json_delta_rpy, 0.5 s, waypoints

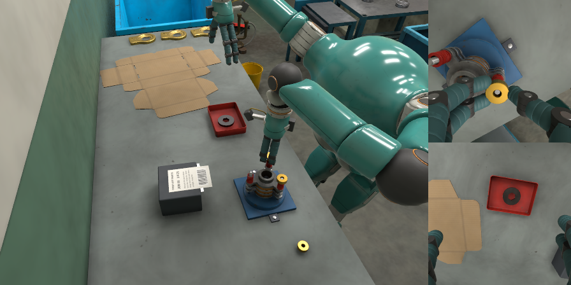R 400 -259 272, 0 0 -100, 0 100 0, 126, tips 0 -75 146, 12 74 147, -12 74 147. L 411 78 121, 1 0 -100, -75 -66 -1, 16, tips 0 17 145, 12 -17 146, -12 -17 146. Base. Camera 778 530 715, -29 -66 -70, -91 42 -1

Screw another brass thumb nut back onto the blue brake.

{"right": {"position": {"x": 0.2, "y": -0.1, "z": 0.1}}, "left": {"position": {"x": 1.0, "y": 3.1, "z": 0.8}, "rotation": {"roll": 0.7, "pitch": 0.4, "yaw": -68.0}, "grip": 0.01, "thumb": {"thumb_x": 0.0, "thumb_y": -11.0, "thumb_z": -5.0}, "index": {"index_x": 0.0, "index_y": 8.9, "index_z": -3.0}, "middle": {"middle_x": 0.0, "middle_y": 9.1, "middle_z": -3.0}}, "base": {"forward": 0.0, "left": 0.1, "turn_left": 0.0}}
